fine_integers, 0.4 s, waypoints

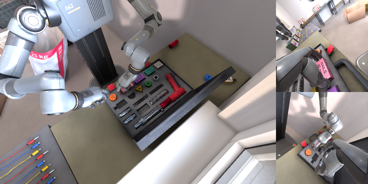R 452 -208 170, 1 0 -100, -10 100 0, 40, tips 17 18 124, 26 75 125, 6 75 124, -13 40 66. L 403 -35 33, -1 0 -100, 3 100 0, 70, tips 17 -3 124, 27 -89 125, 6 -89 124, -13 -42 56. Base. Camera 793 -200 758, -39 24 -89, 63 77 -7
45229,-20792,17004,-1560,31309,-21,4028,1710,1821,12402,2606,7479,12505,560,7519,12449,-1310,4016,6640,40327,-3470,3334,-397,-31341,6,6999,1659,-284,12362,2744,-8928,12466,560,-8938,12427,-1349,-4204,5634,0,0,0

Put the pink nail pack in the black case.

45235,-20804,16996,-1559,31309,-21,4038,1716,1799,12403,2621,7483,12503,560,7525,12445,-1325,4015,6650,40332,-3491,3642,-400,-31341,0,7463,1640,-115,12348,2750,-9230,12457,560,-9193,12438,-1336,-4208,5626,0,0,2
